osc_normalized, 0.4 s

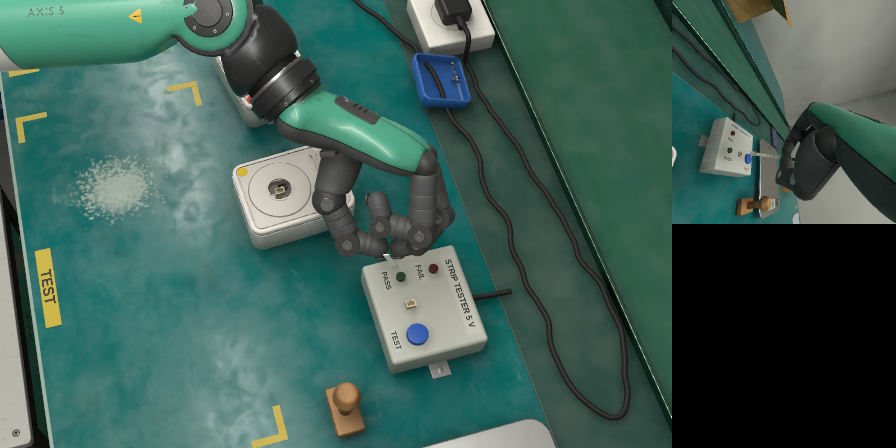R 713 -341 896, -7 -69 -72, 89 -37 27, 0, tips 24 47 133, 27 67 135, 9 55 85. Camera 549 -668 1656, 15 44 -89, 96 -27 3

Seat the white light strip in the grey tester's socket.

[0.133, -0.057, -0.060, -0.260, 0.258, 0.260, 1.00, 0.000, 0.000, 0.000, 0.000, 0.000, 0.000, 0.000, 0.000, 0.000]
